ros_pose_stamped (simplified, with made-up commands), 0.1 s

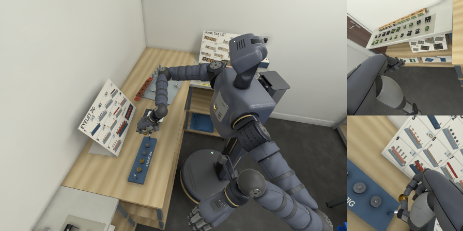R 520 -73 101, 0 0 -100, 98 -20 0, 3, tips 18 33 106, 18 58 108, 7 44 64, -10 42 57, -22 41 52. L 328 442 316, 0 0 -100, -97 -26 0, 96, tips 15 12 123, 21 -106 124, 4 -106 125, -13 -107 122, -28 -104 102. Base. Camera 475 560 990, -13 -64 -76, -98 17 2
right_pose: {position: {x: 0.5201, y: -0.0733, z: 0.1008}, orientation: {x: -0.774, y: -0.633, z: 0.000, w: 0.002}}
right_gripper: {position: 0.0027}
right_thumb: {thumb_x: 0.0178, thumb_y: 0.0332, thumb_z: 0.1065}
right_index: {index_x: 0.0185, index_y: 0.0577, index_z: 0.1082}
right_middle: {middle_x: 0.0067, middle_y: 0.0441, middle_z: 0.0644}
right_ring: {ring_x: -0.0099, ring_y: 0.0425, ring_z: 0.0572}
right_little: {little_x: -0.0219, little_y: 0.0414, little_z: 0.0517}
left_pose: {position: {x: 0.3275, y: 0.4420, z: 0.3158}, orientation: {x: -0.793, y: 0.610, z: 0.001, w: 0.000}}
left_gripper: {position: 0.0960}
left_thumb: {thumb_x: 0.0151, thumb_y: 0.0120, thumb_z: 0.1231}
left_index: {index_x: 0.0211, index_y: -0.1057, index_z: 0.1242}
left_middle: {middle_x: 0.0040, middle_y: -0.1062, middle_z: 0.1253}
left_ring: {ring_x: -0.0126, ring_y: -0.1069, ring_z: 0.1215}
left_little: {little_x: -0.0282, little_y: -0.1044, little_z: 0.1022}
base: {forward: 0.0000, left: 0.0000, turn_left: 0.000}

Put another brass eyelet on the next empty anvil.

right_pose: {position: {x: 0.5289, y: -0.0258, z: 0.0958}, orientation: {x: -0.765, y: -0.644, z: 0.001, w: 0.002}}
right_gripper: {position: 0.0000}
right_thumb: {thumb_x: 0.0176, thumb_y: 0.0349, thumb_z: 0.1051}
right_index: {index_x: 0.0194, index_y: 0.0527, index_z: 0.1057}
right_ring: {ring_x: -0.0100, ring_y: 0.0418, ring_z: 0.0575}
right_little: {little_x: -0.0216, little_y: 0.0415, little_z: 0.0516}
left_pose: {position: {x: 0.3274, y: 0.4419, z: 0.3159}, orientation: {x: -0.793, y: 0.610, z: 0.001, w: 0.000}}
base: {forward: 0.0000, left: -0.0001, turn_left: 0.000}
